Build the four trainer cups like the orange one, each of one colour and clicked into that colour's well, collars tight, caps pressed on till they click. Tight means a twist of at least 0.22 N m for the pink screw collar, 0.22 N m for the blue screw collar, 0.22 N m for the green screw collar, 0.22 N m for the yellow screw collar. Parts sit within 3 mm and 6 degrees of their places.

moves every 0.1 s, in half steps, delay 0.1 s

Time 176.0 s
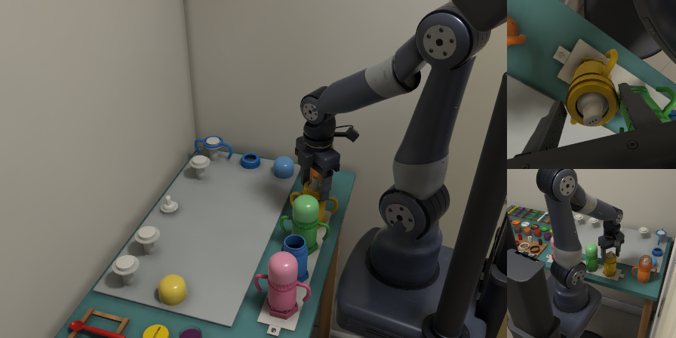C536 R532700502500600500562500422065e580585459

R500500500500390500500
R501500502502392499500
R501500502502392499500
R500500500500392500500
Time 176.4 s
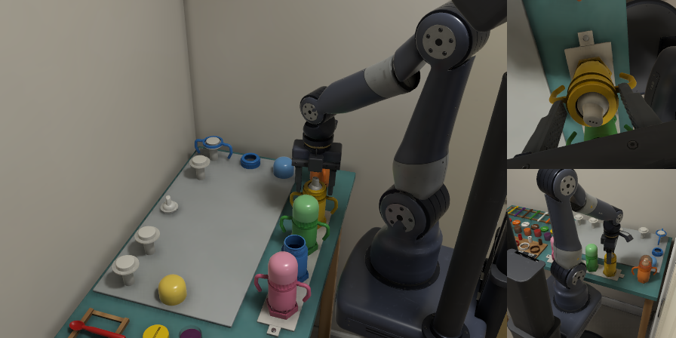C536 R532700502500600500600500493065e580585459

R500500500500400500500
R500500500500440500500
hold
hold
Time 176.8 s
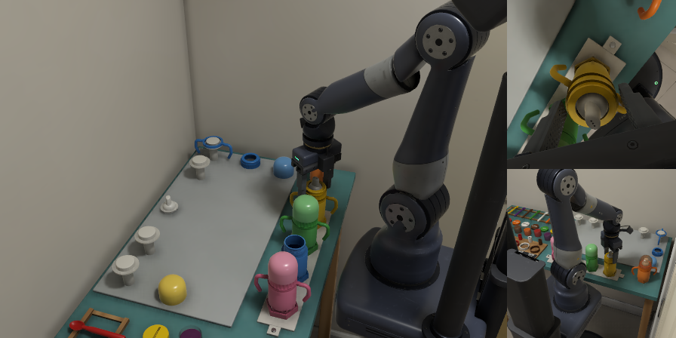C536 R532700502500600500583500556065e580585460

R501500502500500500490
hold
hold
R500498500
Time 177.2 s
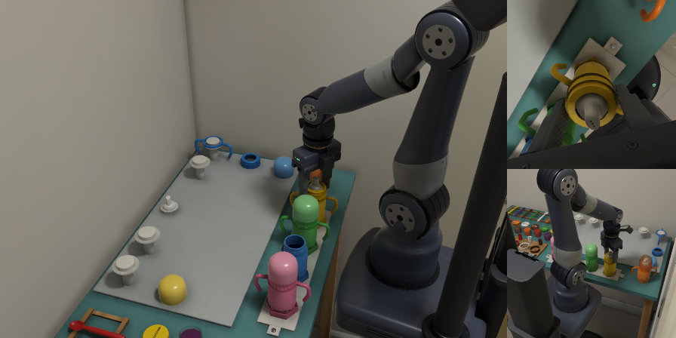C536 R532700502500600500582500557057e580585460

hold
R500500500500530500500
R500500500498574501500
R500500500498602501500
